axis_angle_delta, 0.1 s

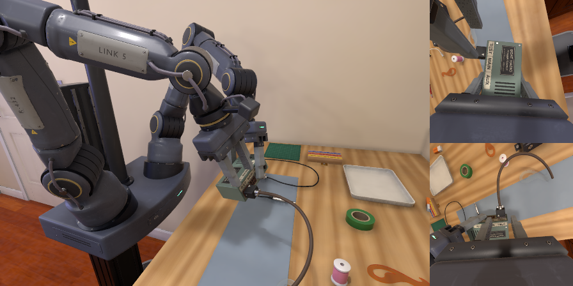R 464 -125 193, 30 23 -93, -26 -91 -31, 42. L 451 -42 148, 16 -31 -94, -90 34 -27, 71. Base. Camera 580 -518 413, -37 86 -35, 92 38 -5

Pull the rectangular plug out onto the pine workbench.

right position: 0.1 0.1 -0.4
left position: 0.0 0.0 0.2; rotation: -0.95 -0.32 -0.02 0.3; gripper: 6.1
